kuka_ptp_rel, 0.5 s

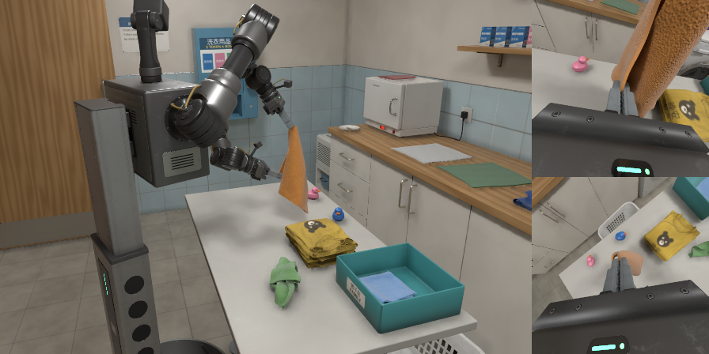R joints 134 -13 -123 97 -73 19 53, 544 -56 1190, 41 -37 -83, -70 -72 -3, 3. L joints 78 8 -137 114 59 -77 67, 531 -16 981, 84 -35 -42, -39 -92 0, 3. Torso joints 814. Base. Camera -433 -1229 1533, 56 76 -34, 80 -60 -2

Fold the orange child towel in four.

R: PTP_REL {A1 0.04, A2 0.00, A3 0.01, A4 -0.04, A5 -0.02, A6 0.05, A7 -0.06}
R: GRIP(0.0)
L: PTP_REL {A1 7.45, A2 -1.73, A3 -2.67, A4 1.46, A5 -23.59, A6 -1.24, A7 28.30}
L: GRIP(0.0)
